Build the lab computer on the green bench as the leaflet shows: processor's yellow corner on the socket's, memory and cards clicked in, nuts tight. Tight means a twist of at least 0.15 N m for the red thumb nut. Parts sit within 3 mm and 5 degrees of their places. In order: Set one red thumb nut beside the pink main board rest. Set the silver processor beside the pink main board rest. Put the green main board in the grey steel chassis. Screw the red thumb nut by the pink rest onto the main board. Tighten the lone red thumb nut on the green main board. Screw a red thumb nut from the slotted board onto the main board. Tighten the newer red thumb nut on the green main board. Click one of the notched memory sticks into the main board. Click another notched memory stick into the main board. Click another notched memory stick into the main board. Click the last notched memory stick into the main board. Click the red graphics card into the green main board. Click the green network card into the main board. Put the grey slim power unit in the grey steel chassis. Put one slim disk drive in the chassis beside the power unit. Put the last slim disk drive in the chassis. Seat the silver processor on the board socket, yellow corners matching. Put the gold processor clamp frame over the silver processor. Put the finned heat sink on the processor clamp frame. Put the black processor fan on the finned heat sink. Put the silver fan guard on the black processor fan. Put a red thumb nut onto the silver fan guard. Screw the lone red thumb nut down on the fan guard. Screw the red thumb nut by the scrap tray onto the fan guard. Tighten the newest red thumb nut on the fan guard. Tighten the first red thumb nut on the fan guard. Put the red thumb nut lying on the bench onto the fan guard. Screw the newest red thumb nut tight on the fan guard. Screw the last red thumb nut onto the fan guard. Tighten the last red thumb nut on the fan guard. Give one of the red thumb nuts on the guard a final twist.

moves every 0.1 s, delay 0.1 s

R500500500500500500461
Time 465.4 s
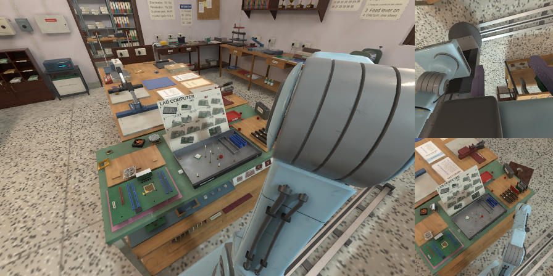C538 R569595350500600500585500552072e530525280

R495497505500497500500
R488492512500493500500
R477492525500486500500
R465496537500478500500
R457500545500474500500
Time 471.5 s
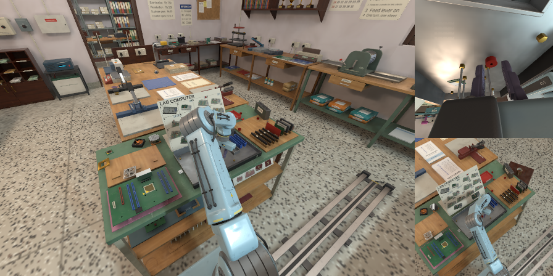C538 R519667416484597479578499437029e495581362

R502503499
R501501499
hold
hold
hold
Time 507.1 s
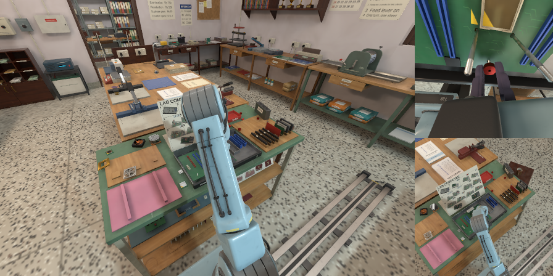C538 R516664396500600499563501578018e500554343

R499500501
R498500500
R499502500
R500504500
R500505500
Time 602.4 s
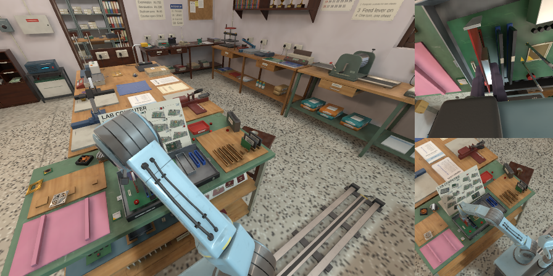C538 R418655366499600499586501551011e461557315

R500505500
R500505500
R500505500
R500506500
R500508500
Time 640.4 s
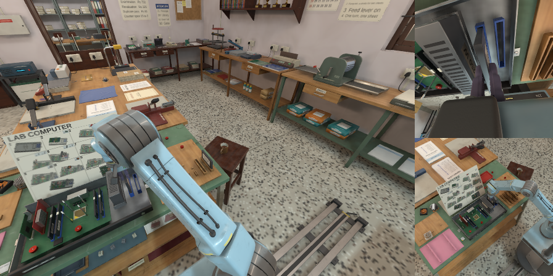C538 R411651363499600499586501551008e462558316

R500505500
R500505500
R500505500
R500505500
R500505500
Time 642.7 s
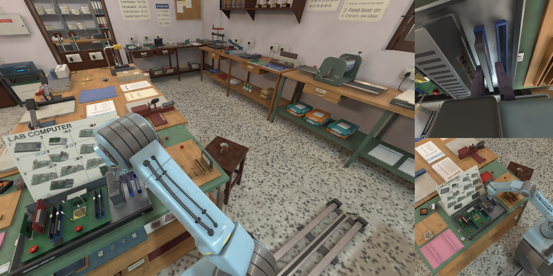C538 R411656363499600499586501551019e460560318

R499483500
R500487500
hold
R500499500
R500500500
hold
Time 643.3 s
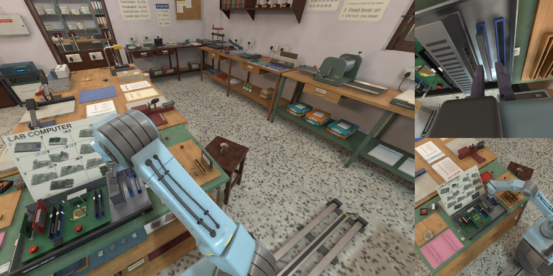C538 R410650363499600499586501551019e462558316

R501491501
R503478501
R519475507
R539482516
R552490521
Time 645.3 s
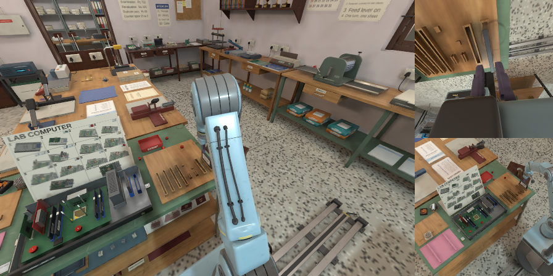C538 R500643398499600500586501551019e507543332

R500500500
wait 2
R500504500
R500510500
R499516500
R499520500
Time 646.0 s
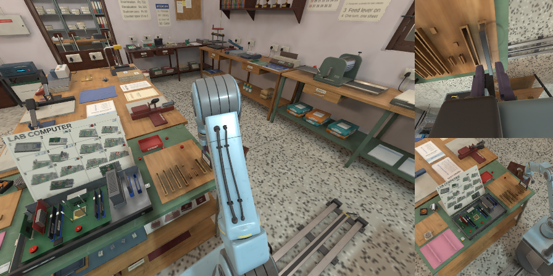C538 R500645398499600500586501551019e507544333

R500521500
R501519500e494508509
R501514500
R500508501
R502504501
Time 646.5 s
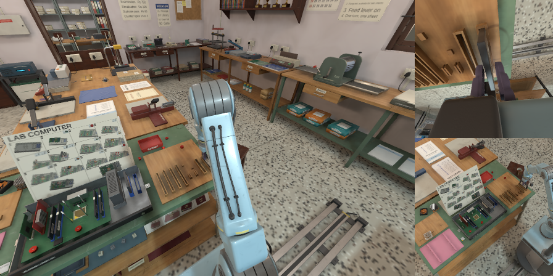C538 R500655398499600500586501551019e505549338

hold
R501500500
hold
hold
R500500500500500500481
hold
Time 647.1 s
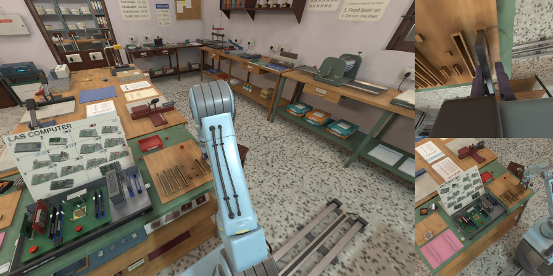C538 R501656398499600500586501551018e505549339

hold
hold
hold
hold
R500487500
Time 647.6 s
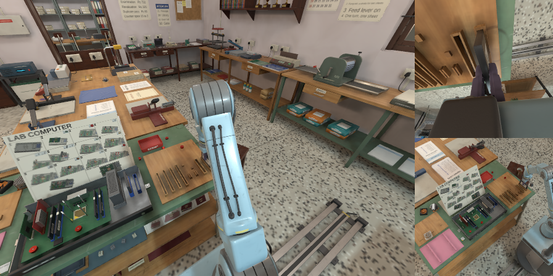C538 R501656398499600500586501551008e505549339

R499472500
R499456500
R496448499
R482456493
R464471487
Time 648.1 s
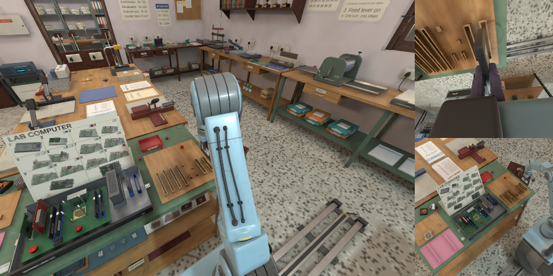C538 R499636398499600501586500551008e507542330

R450486483
R446495480
R445500479
R444500479
R444500479
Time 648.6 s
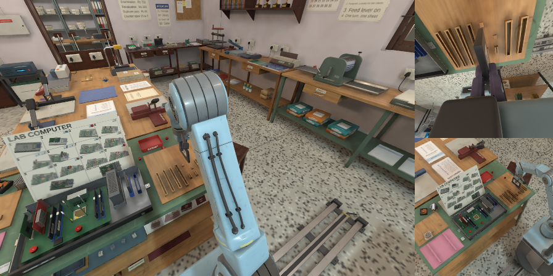C538 R471631387499600500586501551008e498540321

R445500480
R445500479
R445500479
R444500479499500500500
R445501480
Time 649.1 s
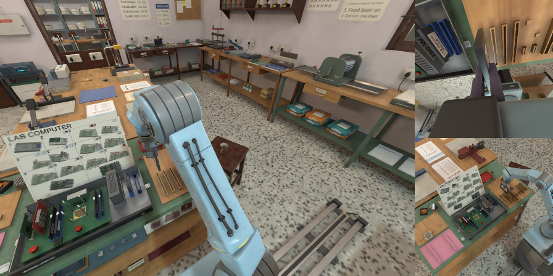C538 R440631376499600500586501551008e485543317

R447509480
R454518482
R472530490
R490538496
R500534500
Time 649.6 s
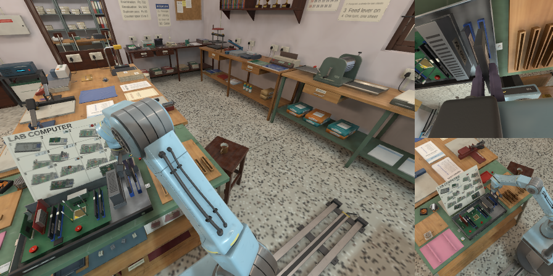C538 R418641368500600499586501551008e470551317

R501522501
R501512500
hold
hold
hold
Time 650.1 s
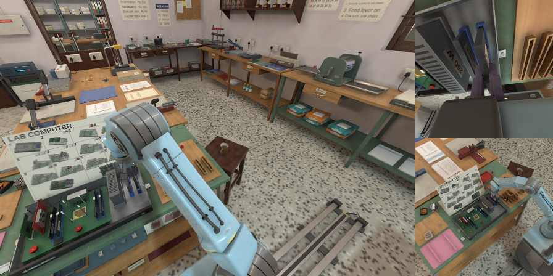C538 R418650368499600499586501551008e467555319

R500500500
R500501500
R500503501
R500505501
R500505500
R500505499
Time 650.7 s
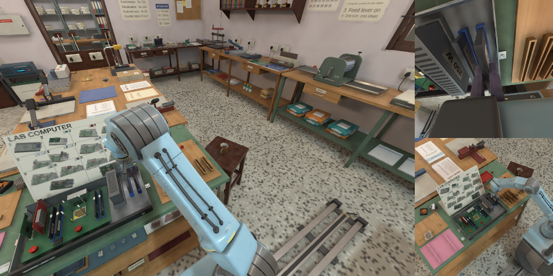C538 R418651368499600499586501551008e467556320

R500505500
R500506500
R500505500
R500505500
R500505500
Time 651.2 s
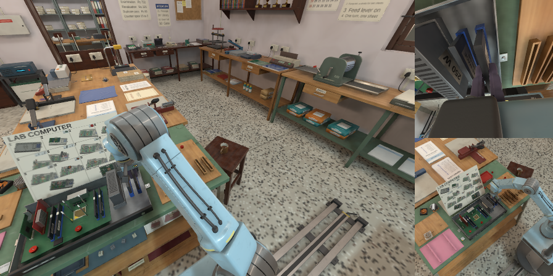C538 R418654368499600499586501551008e466557321

R500505500
R500505500
R500506500
R500506500
R501505500
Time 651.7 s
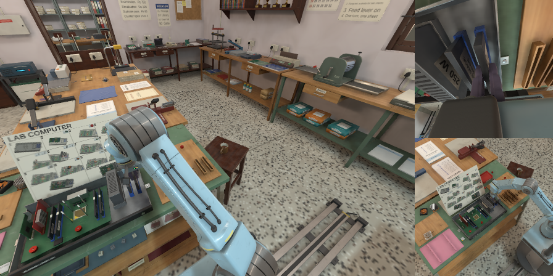C538 R418657368499600499586501551008e465559322

R500500500
hold
hold
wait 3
R501500500500500500510
hold
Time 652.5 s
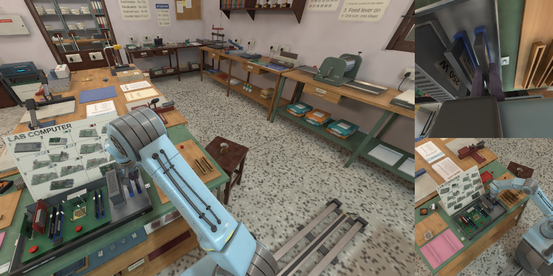C538 R418657368499600499586501551008e465559322

hold
hold
R499499500
R499494499
R499488499
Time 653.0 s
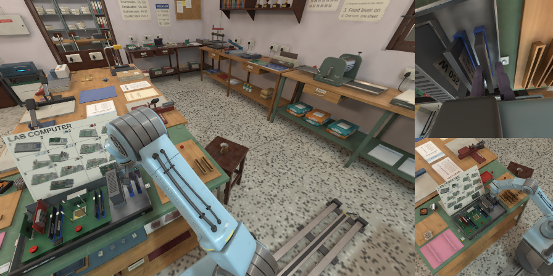C538 R418657368499600499586501551019e465559322

R500478500
R500473500
R500474500
R499481500
R500490500
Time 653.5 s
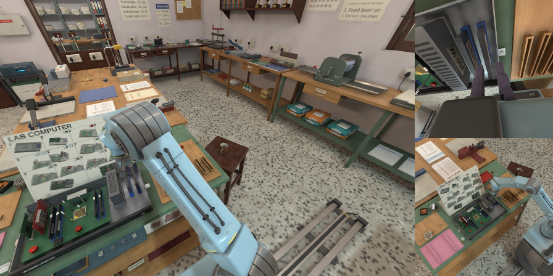C538 R417646368499600499586501551019e468554319

R500497500
hold
hold
hold
R500500500 B500504500
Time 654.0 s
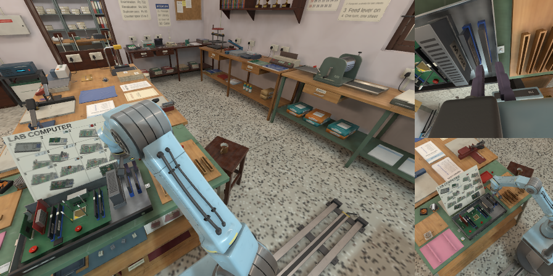C538 R417643368499600499586501551019e469553318

B500510500
B500517500
B500523500
B500529500
B501535500
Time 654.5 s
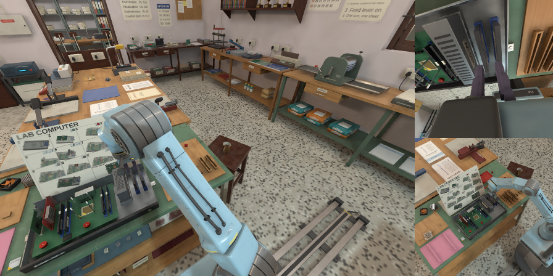C538 R417643368499600499586501551019e470553319

B501541500
B500546500
B500550500
B501555500
B501558501
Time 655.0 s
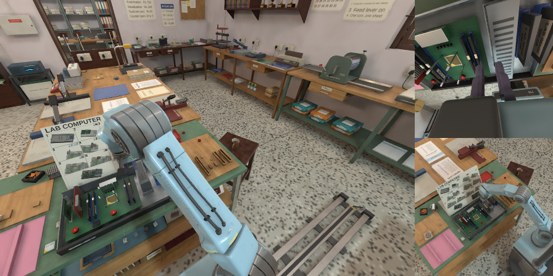C538 R417643368499600499586501551019e472553320

B500562500
B501565500
B501566500
B501569500
B501569500
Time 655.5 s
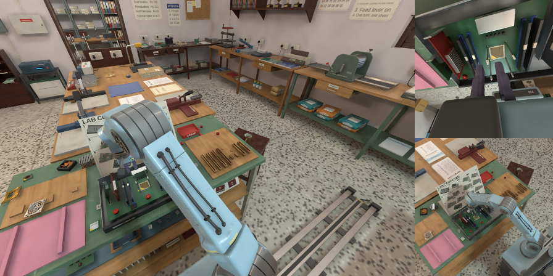C538 R417643368499600499586501551019e472553320

B500569500
B501568501
B501567501
B501566500
B501566500
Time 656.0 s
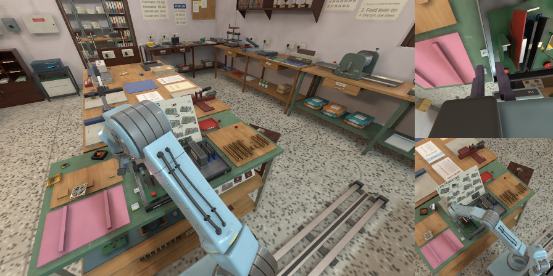C538 R417643368499600499586501551019e472553320

B501563500
B501559500
B500556500
B501552500
B501546500
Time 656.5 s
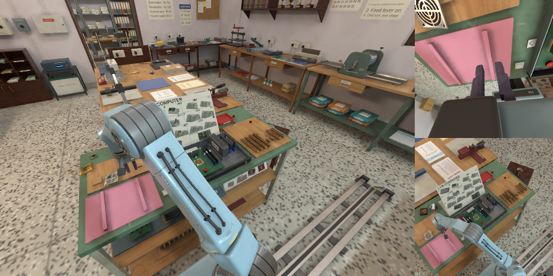C538 R417643368499600499586501551019e471553320

B500541500
B501535500
B501530500
B500524500
B500517500
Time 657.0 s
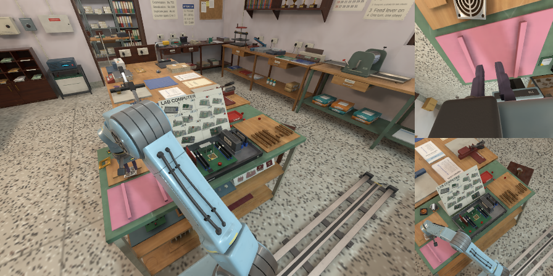C538 R418643368499600499586501551019e470553319

B500510500
B500504500
hold
hold
R510495501500508500518
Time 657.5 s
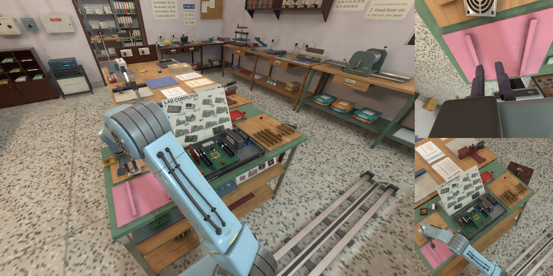C538 R417643368499600499586501551019e469553318

R523491503501518499500
R542492507502531498500
R557497509502543498500
R563499510503548498500
R562499509504548498500
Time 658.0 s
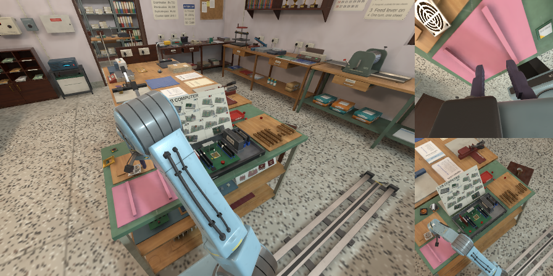C538 R438641371502600502600498499037e475547314

R564500510504549498500
R563501510504548499500
R557510509505544499500
R549521507504537499500
R531534505503523499500
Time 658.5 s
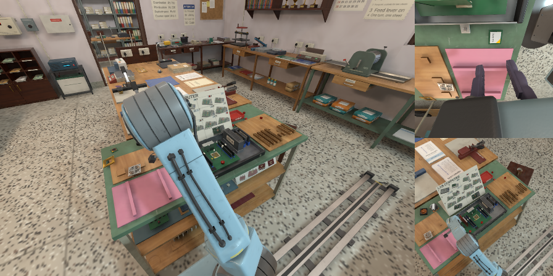C538 R471644376507600505562500421037e481542311

R512542502
R500537500500501500500
R500526500
R500513499
hold
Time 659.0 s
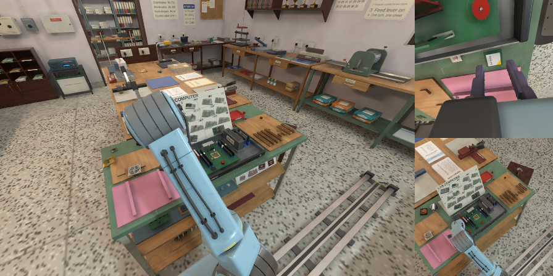C538 R477662376508599506550501413037e476549320

hold
hold
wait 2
R500507500
R500514500500500499500
R501518499
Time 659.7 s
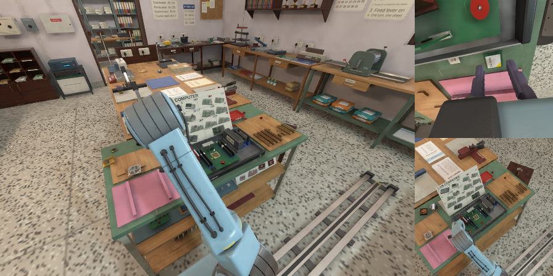C538 R477664376509599506550501414037e476550321

R501518498
R501511498
R501504499
R501500499
hold
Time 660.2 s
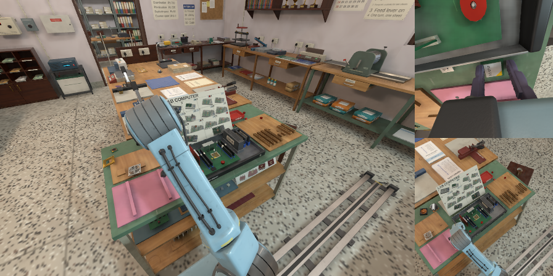C538 R477670376509599506550500414037e473554325

hold
R500500500500500500463
hold
hold
hold
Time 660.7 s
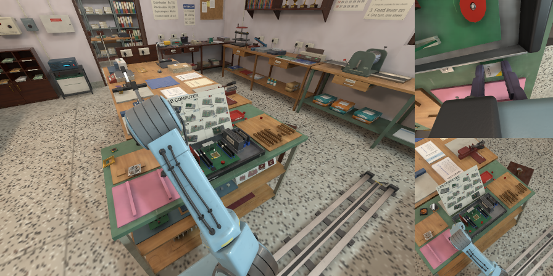C538 R477670376509599506550500414028e474553324

hold
hold
R500487500
R499471500
R500454499
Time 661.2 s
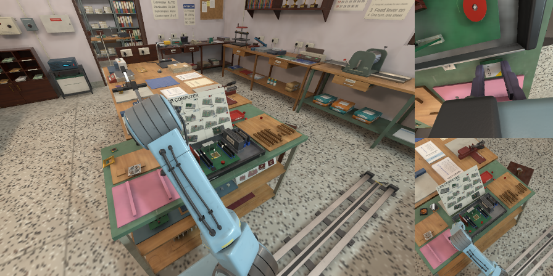C538 R477666376509599506550500414028e474552323

R501444502
R507445509
R515453519
R527472533501500500500
R537491544502500500500
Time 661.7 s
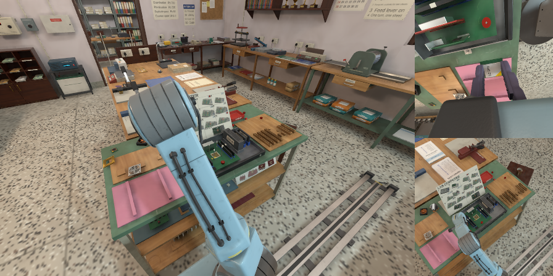C538 R482639382509599506551501414028e483541312

R541500549502500499500
R541501548502500499500
R541500548502499500500
R540502548502499500500
R535511542502500500500
